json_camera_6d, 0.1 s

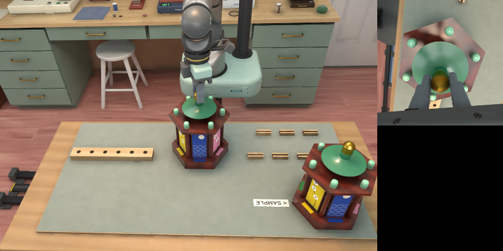R 29 -87 949, 5 74 67, 26 64 -72, 26. Camera 820, -4 -74 -67
{"arm": {"position": [0.029, -0.087, 0.949], "rotation": [0.964, -0.210, 0.165, 0.263, 0.641, -0.721], "gripper": 0.026}}

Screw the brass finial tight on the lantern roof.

{"arm": {"position": [0.029, -0.087, 0.949], "rotation": [0.979, 0.100, -0.175, -0.197, 0.666, -0.720], "gripper": 0.021}}
